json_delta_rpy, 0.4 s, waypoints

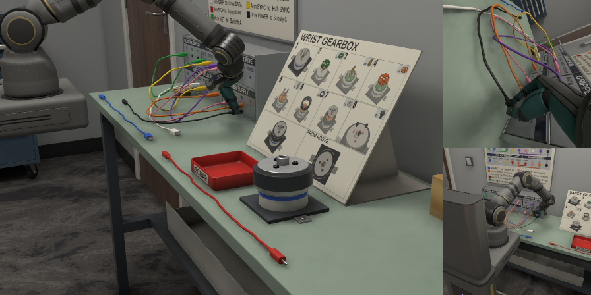R 573 -69 842, 35 -1 -94, 3 100 0, 3, tips 12 27 105, 14 46 106, 6 38 52. Base. Camera -45 -1522 1224, 35 89 -30, 93 -38 -4

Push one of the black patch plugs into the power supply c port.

{"arm": {"position": {"x": 10.4, "y": 0.5, "z": 0.1}, "rotation": {"roll": -0.2, "pitch": -1.3, "yaw": 0.0}, "grip": 0.00, "thumb": {"thumb_x": 2.0, "thumb_y": 11.6, "thumb_z": -3.3}, "index": {"index_x": 1.8, "index_y": -11.5, "index_z": -4.3}, "middle": {"middle_x": 0.0, "middle_y": 0.0, "middle_z": -0.1}}}
